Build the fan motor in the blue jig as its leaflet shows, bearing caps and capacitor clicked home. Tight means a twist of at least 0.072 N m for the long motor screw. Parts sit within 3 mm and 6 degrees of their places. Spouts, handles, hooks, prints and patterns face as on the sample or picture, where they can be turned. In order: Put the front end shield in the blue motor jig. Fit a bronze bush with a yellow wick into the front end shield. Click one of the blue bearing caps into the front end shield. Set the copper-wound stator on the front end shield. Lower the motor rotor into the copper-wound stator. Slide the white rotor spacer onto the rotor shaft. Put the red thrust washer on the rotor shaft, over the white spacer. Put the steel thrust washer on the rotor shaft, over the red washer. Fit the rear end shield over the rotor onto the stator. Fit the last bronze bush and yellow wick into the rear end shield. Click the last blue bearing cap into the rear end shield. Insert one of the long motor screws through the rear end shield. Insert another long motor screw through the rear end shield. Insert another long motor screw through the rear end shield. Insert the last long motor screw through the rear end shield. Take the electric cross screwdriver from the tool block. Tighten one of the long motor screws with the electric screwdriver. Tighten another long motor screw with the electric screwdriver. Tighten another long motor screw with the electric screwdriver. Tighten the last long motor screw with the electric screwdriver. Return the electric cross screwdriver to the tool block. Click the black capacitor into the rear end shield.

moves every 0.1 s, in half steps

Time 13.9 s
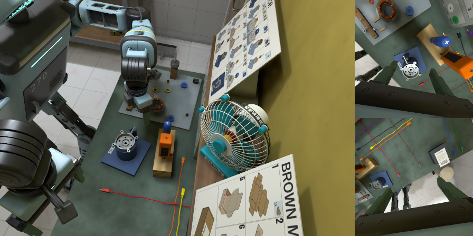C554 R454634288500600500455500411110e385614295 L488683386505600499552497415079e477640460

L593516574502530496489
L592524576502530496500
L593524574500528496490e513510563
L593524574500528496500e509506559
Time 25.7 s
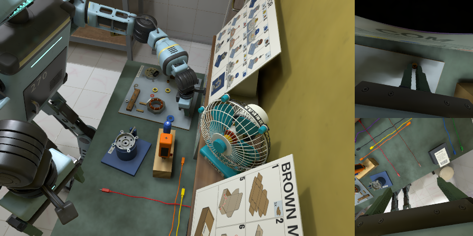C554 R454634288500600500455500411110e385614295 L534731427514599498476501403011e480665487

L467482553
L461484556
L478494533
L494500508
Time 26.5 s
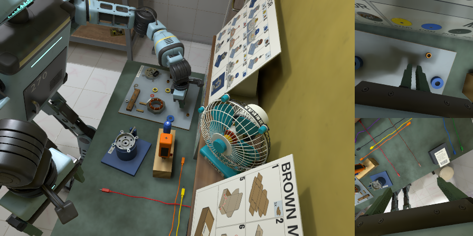C554 R454634288500600499455500411110e385614295 L529729435513599498477501403011e479664500

L523488469502492508500
L532494455504492510500
L534504454503490512513
L521510471
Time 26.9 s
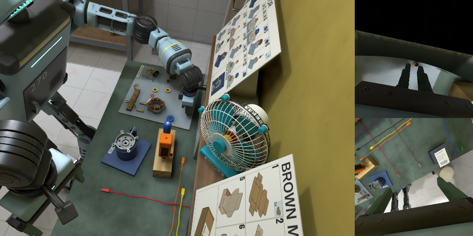C554 R454634288500600500455500411110e385614295 L535728426505600500483501401024e480663484

L509512488500498502500
L502510500
hold
hold
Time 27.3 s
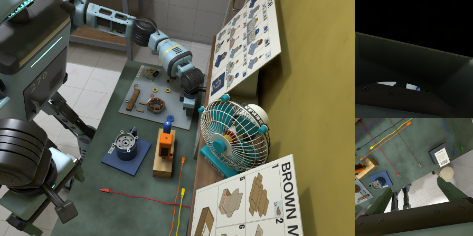C554 R454634289500600499455500411110e385614295 L536729426505600500483500401024e480664481

hold
L498510500500498500500
L498518500
L498518500
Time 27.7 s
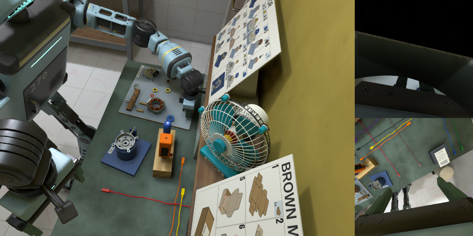C554 R454634288500600499455500411110e385614295 L536731426505600500484500401024e480665481

L500510500
hold
hold
hold
L500500500500500500488
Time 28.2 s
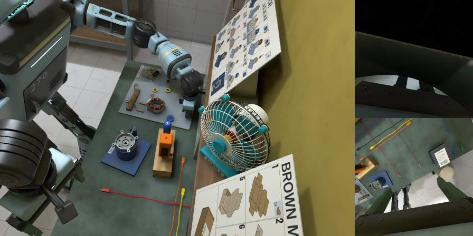C554 R454634288500600500455500411110e385614295 L535733426505600500484500401023e480666481

hold
hold
hold
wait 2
L491492512500502500500
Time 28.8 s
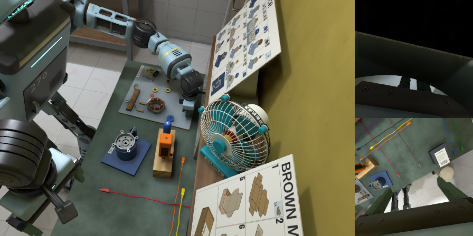C554 R454634288500600500455500411110e385614295 L535733426505600500484501401014e480666481

L483484525
L468480551500504500500
L453484572500506500500e497486606
L442486587500506502500
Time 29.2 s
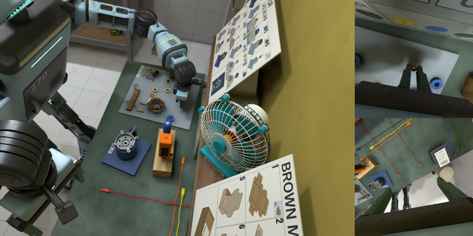C554 R454634288500600500455500411110e385614295 L527729438506600500481501402014e480664497

L440488591500506502500
L440492589500506502500
L442494585500508502500
L451498572
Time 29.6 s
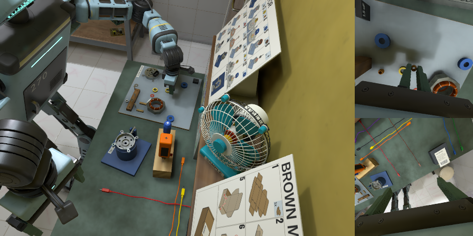C554 R454634288500600500455500411110e385614295 L514727457505600499476501403014e473663520

L463504554500504500500
L481508529
L494510510500502502500
L498508502
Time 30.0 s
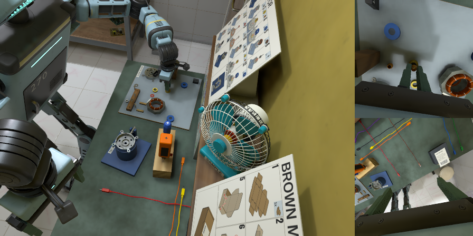C554 R454634288500600500455500411110e385614295 L511729462505600499474500403014e469663528

L500504500
hold
hold
L500510500e502496498
L502522500500500498500
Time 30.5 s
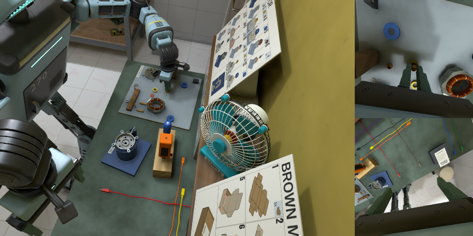C554 R454634288500600500455500411110e385614295 L511730462505600499474500403014e469662528

L502522500
L500518500
L500512502
hold
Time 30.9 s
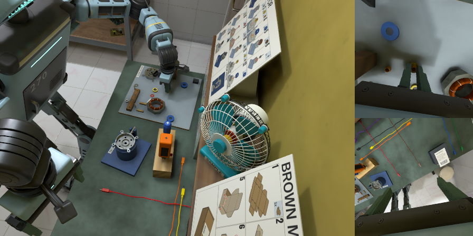C554 R454634288501600499455500411110e385614295 L511732462506600499474500403014e469663528

hold
hold
L500514500
L500518500
hold
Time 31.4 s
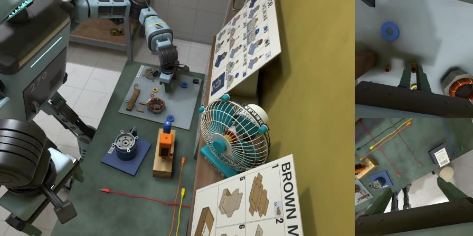C554 R454634288501600499455500411110e385614295 L511732462506600499474501403014e469663528

hold
hold
L500508502
L500498502
L500486500
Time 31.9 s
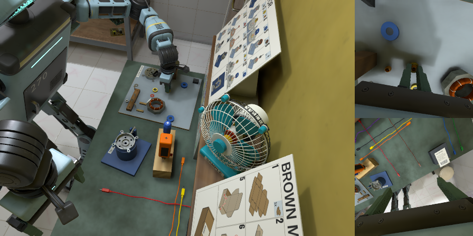C554 R454634288500600500455500411110e385614295 L511732462505600499474501403014e469663528

L500478500
L500484500
hold
hold
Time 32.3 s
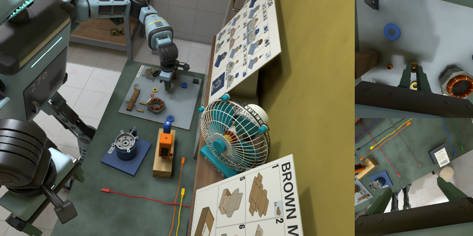C554 R454634288501600499455500411110e385614295 L511729462506600499474500403014e469662528

hold
hold
L493484488
L485468469500498502500
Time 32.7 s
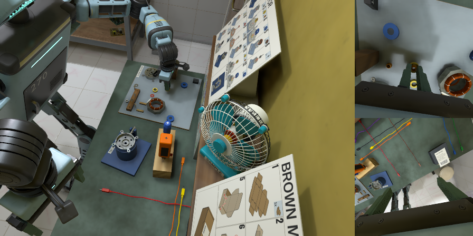C554 R454634288500600499455500411110e385614295 L510727460506600499474500403014e470662528

L473458439502496504500
L462458414502496504500e529488441
L455460398500494504500e531486427
L453466398500494504500e530490421
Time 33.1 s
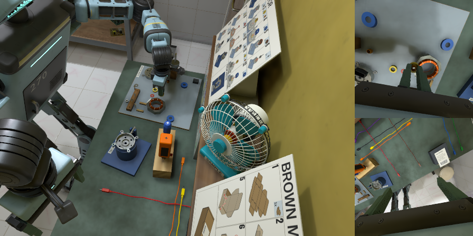C554 R454634288500600499455500411110e385614295 L502718441502600500478500402014e475659516

L453470396502496504500e528494413
L453468394500496504500e524494407
L453468394500496504500e517490405
L451468394500496504500
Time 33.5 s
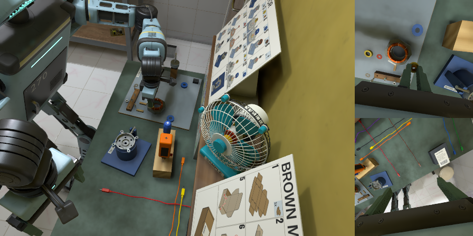C554 R454633288501600499455500411110e385614295 L492711418500600500481500402014e481658496

L453468396500496502500
L451470394500494504500
L453468394
L453472394500496502500e483480393
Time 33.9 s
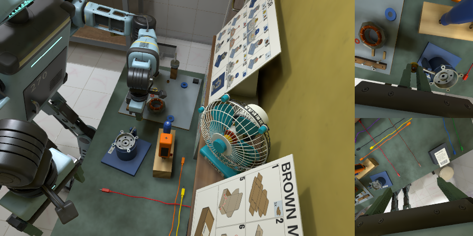C554 R454634288500600499455500411110e385614295 L481704394497600501484500401014e480656473

L451478394500494504500e475480393
L453490398500494504500
L462514416500496504500
L475534443500496502500
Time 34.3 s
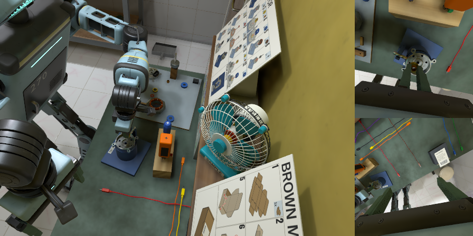C554 R454634288500600500455500411110e385614295 L472704374494600501488501401014e474654451

L489534471
L496522492
L500510500500500502500
hold
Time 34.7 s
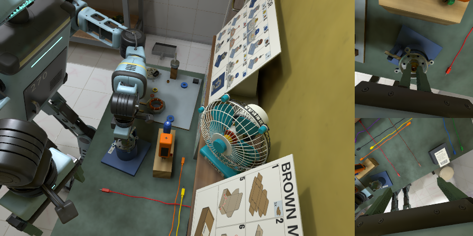C554 R454634288500600499455500411110e385614295 L472708372494600502489501401014e472656448

L500502500500500500500
hold
hold
hold
L500502502
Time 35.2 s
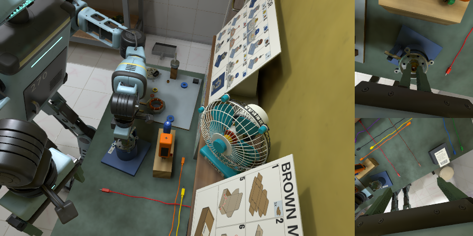C554 R454634288500600499455500411110e385614295 L472709372494600501489501401014e472657448

L498506502
L498508502
L500506502
L500506500
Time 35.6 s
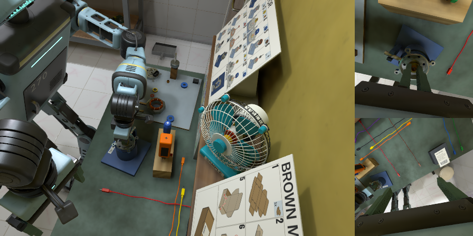C554 R454634288500600500455500411110e385614295 L471710372494600501489501401014e472657448

L500506500
L502504500
L506502500500500498500
L504502500497500486500
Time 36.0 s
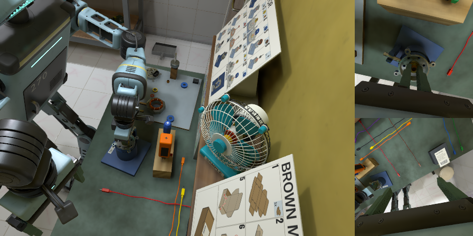C554 R454634288500600500455500411110e385614295 L472711372496600501489501401014e472658448

L498502500495500476500
L496502500499500482500
hold
L500502500500500500500
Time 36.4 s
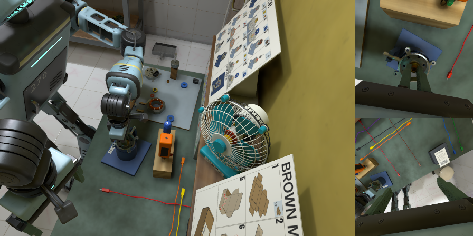C554 R454634288500600500455500411110e385614295 L471711372507600500489501401014e472657449

hold
hold
hold
L498502500
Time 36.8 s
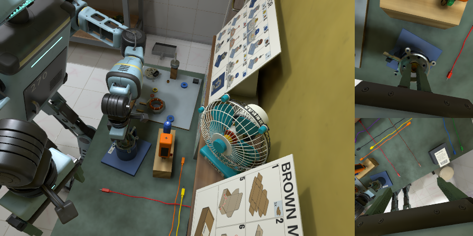C554 R454634288500600500455500411110e385614295 L471711372506600500489501401014e472657449

L498506500500500500506
hold
hold
hold
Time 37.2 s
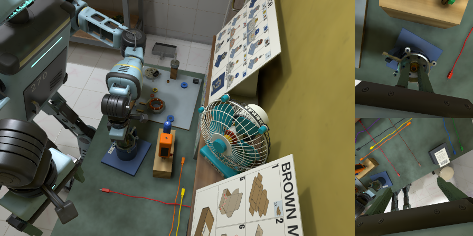C554 R454634288500600500455500411110e385614295 L471712372506600500489501401020e472657449

L500494500502500508500
L502486498501500514500
hold
hold
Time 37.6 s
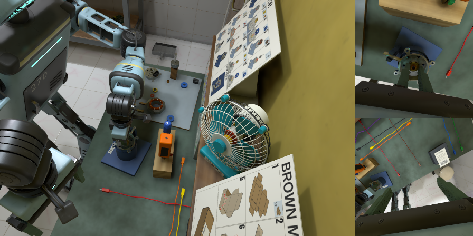C554 R454634288500600500455500411110e385614295 L471710372500600500489500401020e472657449

L500500500
L500500500500500500487
hold
hold
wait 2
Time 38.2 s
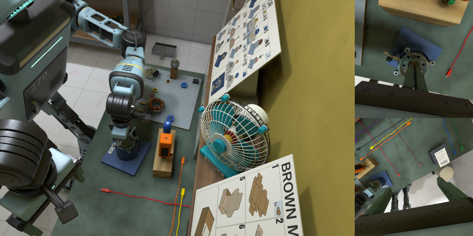C554 R454634288500600500455500411110e385614295 L471710372500600500489500401004e472657449

L500504500
L500508500e500496500
L500510500
L500506500
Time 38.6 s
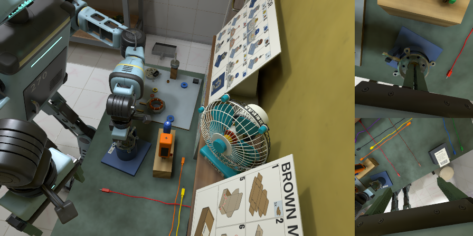C554 R454634288500600499455500411110e385614295 L471712372500600500489500401004e472657449

hold
hold
L502484502
L506460506
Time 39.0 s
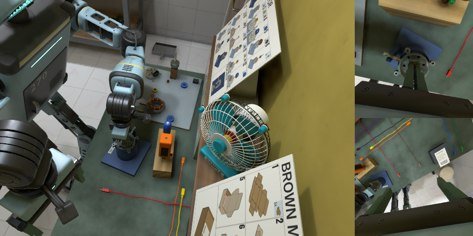C554 R454634288500600500455500411110e385614295 L472709372500600500489500401004e472656449

L525440525
L546434546
L563456565
L576482578500500500506
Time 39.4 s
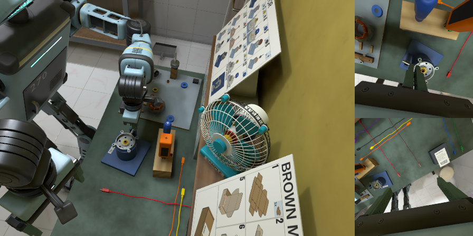C554 R454634288501600500455500411110e385614295 L482698383500600500489500401004e476651458

L580504582e524498577
L580514584502500500509e520500575
L578520582e515508569
L578526582500500500508e511512565
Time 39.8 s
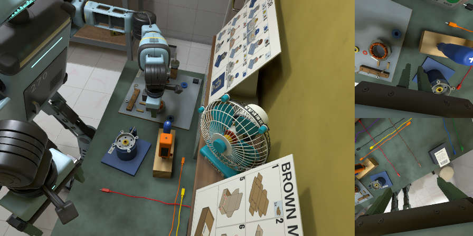C554 R454634288500600500455500411110e386614295 L500701402500600500489500401024e481652474

L576540576500500500500
L569558571500500500509
L555578557
L540590540500500500506
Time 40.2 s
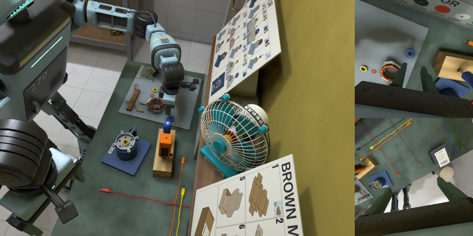C554 R454634288500600499455500411110e385614295 L513716416499600500489500401040e481658485

L523588525
L510570510500500498505e496528500
L504546502
L500526500
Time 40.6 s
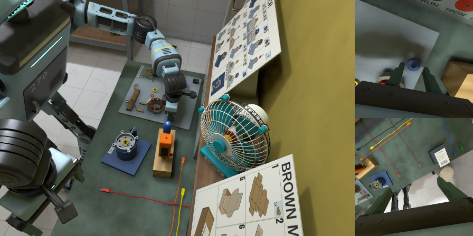C554 R454634288501600499455500411110e385614295 L515728418500600500489500401045e480665486

L500512500
hold
hold
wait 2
L498510500
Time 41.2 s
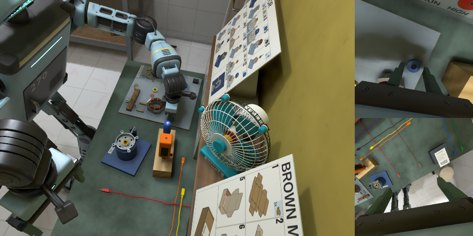C554 R454634288500600500455500411110e385614295 L515730418500600500489500401045e480665486

L498520500
L500520502
L500512500
L500506500
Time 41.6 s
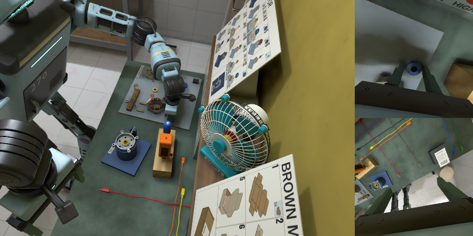C554 R454634288500600500455500411110e385614295 L515734419500600500489500401045e480667486

hold
hold
L500500500500500500481
hold
hold
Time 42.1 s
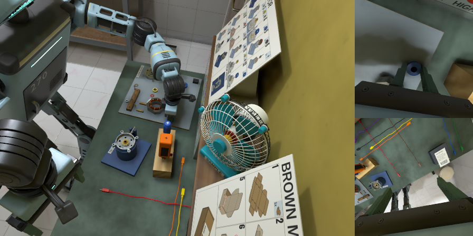C554 R454634288500600500455500411110e385614295 L515734419500600500489500401034e479667486

hold
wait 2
L500480500502500502490
L500456500502502502500
L498426498500506502500
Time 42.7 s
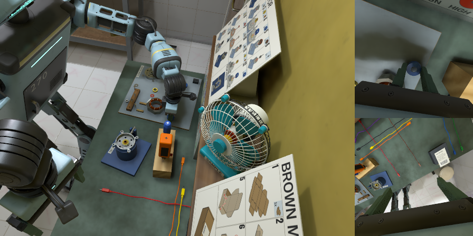C554 R454634288500600500455500411110e385614295 L515729418499600501489501401034e480665486

L492408494502508504500e508452498
L481398479502510506500e507446484
L464408462502512506500e503454470
L447430443502512506500e500468456
